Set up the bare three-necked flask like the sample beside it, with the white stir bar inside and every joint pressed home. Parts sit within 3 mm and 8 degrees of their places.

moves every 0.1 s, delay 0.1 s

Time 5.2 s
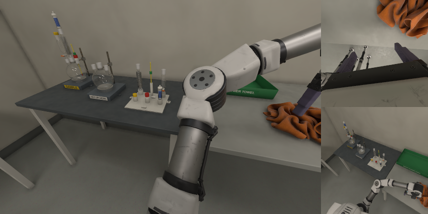C535 R606552317501600499600500506110e525535318

hold
R500499500
R500496500e500496500
R500492500e500492500
R500488500e500488500
R500485500e500485500
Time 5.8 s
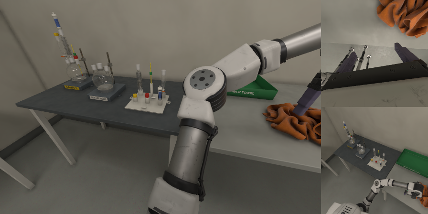C535 R606552317500600499600500506110e525535318

R500482500e500481500
R500478500e500479500
R500475500e501477499
R500474500e501476498
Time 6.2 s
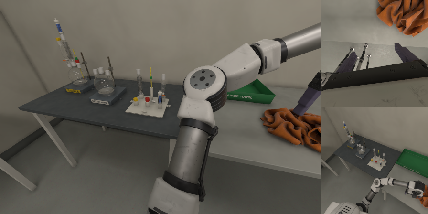C535 R606552317500600499600500506110e525535317

R500477500e501478499
R500480500e500480500
R500481500e500480500
R500481500e500480500
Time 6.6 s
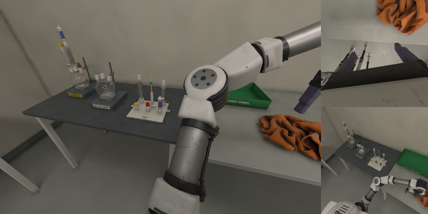C535 R606550317500600499600500506110e525535317

R500480500e500480500
R500480500e500480501
R500479500e500479501
R500478500e500478500
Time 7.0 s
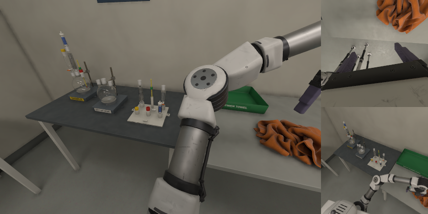C535 R606550317500600499600500506110e525535317

R500479500e500479500
R500479500e501479499
R500481500e500480500
R500481500e500480501
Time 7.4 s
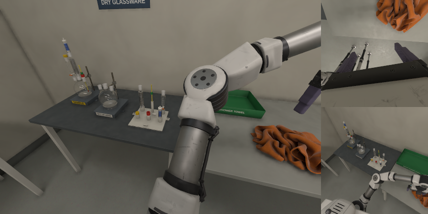C535 R606550317500600499600500506110e525534317

R500479500e500479501
R500477500e500478500
R500478500e500478500
R500479500e500478500
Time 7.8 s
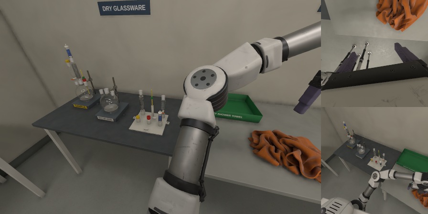C535 R606551317500600499600500506110e525535317

R500478500e500478499
R500479500e500479499
R500481500e500481500
R500482500e500481501
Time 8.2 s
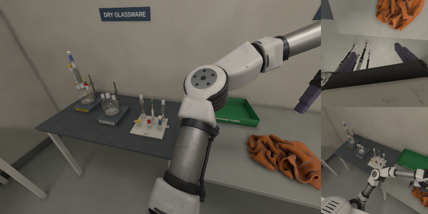C535 R606550317500600499600500506110e525534317

R500481500e500480501
R500478500e500479500
R500479500e500479500
R500479500e500479500
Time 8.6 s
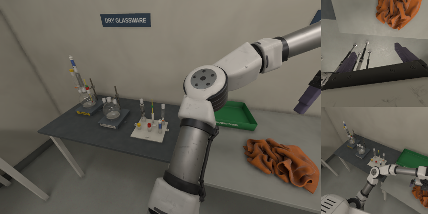C535 R606551317500600499600500506110e525535317

R500480500e500479500
R500479500e500479500
R500479500e500479500
R500479500e500479500
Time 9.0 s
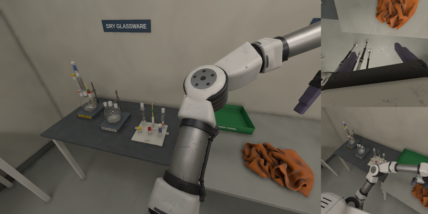C535 R606551317500600499600500506110e525535317

R500481500e500480501
R500484500e499481502
R500488500e498485502
R500492500e499490501
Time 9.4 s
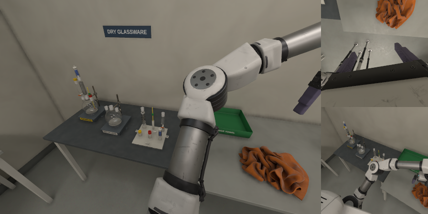C535 R606551317500600499600500506110e525535317

R500496500
hold
R500499500
hold
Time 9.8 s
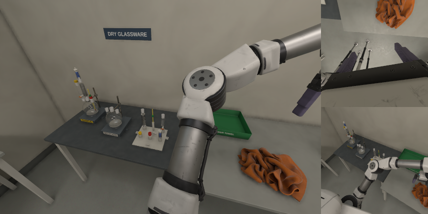C535 R606552317500600499600500506110e525535318

hold
hold
B501501500
B502504498
B505508496
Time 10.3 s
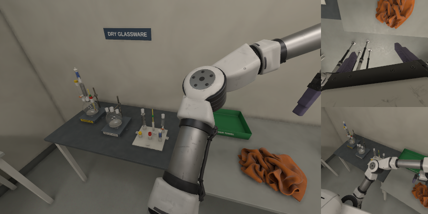C535 R606552317500600499600500506110e525535318

B507512495
B510516494
B512520492
B514523490
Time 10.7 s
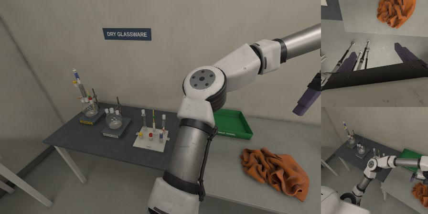C535 R606552317500600499600500506110e525535317

B516526488
B518530487
B520533486
B521535485
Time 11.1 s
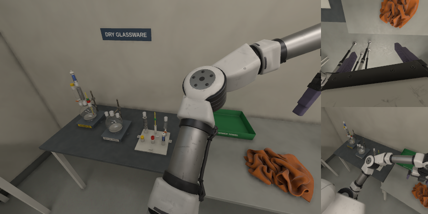C535 R606552317500600499600500506110e526535317

B523537484
B524539483
B525541482
B526543482
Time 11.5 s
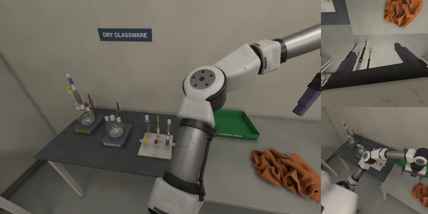C535 R606552317500600499600500506110e526535317

B527544481
B528544481
B528544481
B528545481
